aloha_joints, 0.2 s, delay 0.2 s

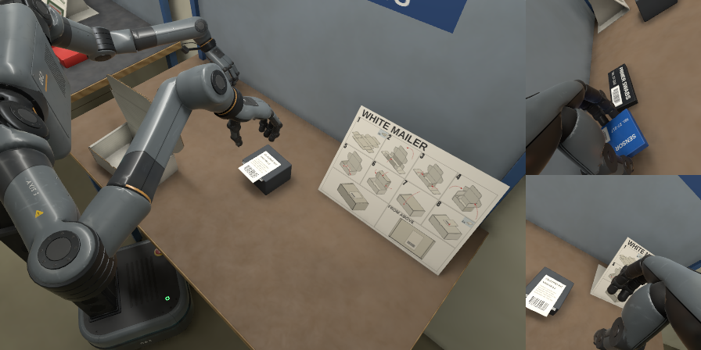R joints 34 81 -28 134 63 -70 48, 528 -211 1210, 0 0 -100, 97 25 0, 52, tips 17 13 123, 27 81 125, 6 81 124, -16 81 121. L joints 20 39 -5 70 72 -69 -58, 590 393 916, 0 -3 -100, -66 75 -2, 53, tips 17 -11 123, 27 -80 124, 6 -81 125, -16 -81 121. Torso joints 816. Base. Camera 360 -792 1811, 20 59 -78, 95 -32 0
[0.347, 0.689, -0.084, 1.220, 1.255, -1.201, -1.008, 0.56, 0.017, -0.011, 0.123, 0.027, -0.080, 0.124, 0.006, -0.081, 0.125, -0.016, -0.081, 0.121, 0.592, 1.421, -0.496, 2.347, 1.096, -1.216, 0.830, 0.54, 0.017, 0.013, 0.123, 0.027, 0.081, 0.125, 0.006, 0.081, 0.124, -0.016, 0.081, 0.121, 0.816, 0.000, 0.000, 0.000]

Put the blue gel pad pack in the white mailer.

[0.175, 0.738, -0.022, 1.586, 1.222, -1.255, -0.776, 0.40, 0.018, -0.021, 0.123, 0.027, -0.076, 0.124, 0.006, -0.077, 0.125, -0.016, -0.080, 0.121, 0.593, 1.420, -0.497, 2.345, 1.095, -1.216, 0.828, 0.54, 0.017, 0.013, 0.123, 0.027, 0.081, 0.125, 0.006, 0.081, 0.125, -0.016, 0.082, 0.121, 0.816, 0.000, 0.000, 0.000]
